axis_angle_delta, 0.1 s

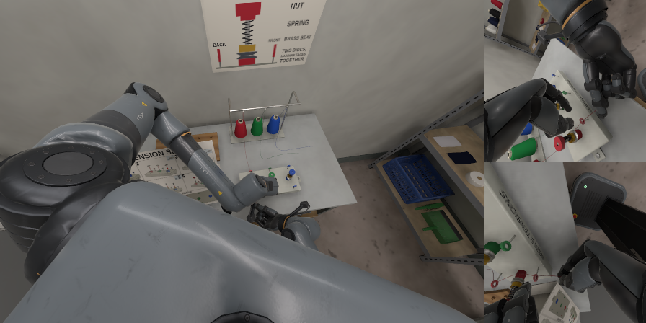R 272 31 57, 30 94 -14, -31 -4 -95, 0, tips 16 41 124, 24 49 124, 6 44 69, -13 41 62. L 334 34 102, 20 37 -91, -52 83 23, 3, tips 17 -32 123, 25 -60 125, 6 -44 75, -13 -40 66. Base. Head 22 62. Camera 110 24 741, 44 17 -88, 37 -93 0

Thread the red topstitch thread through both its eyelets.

right position: -0.4 -1.1 0.2; thumb: 0.1 -0.9 0.0; index: 0.1 1.0 0.0; middle: 0.0 0.0 0.6; ring: 0.0 -0.1 0.5
left position: 0.1 -1.0 2.0; rotation: -0.32 -0.92 -0.21 5.8; gripper: 0.4; thumb: 0.0 0.2 0.1; index: 0.0 -0.1 0.0; middle: 0.0 0.0 0.0; ring: 0.0 0.0 0.0
base: 0.0 0.0 0.0
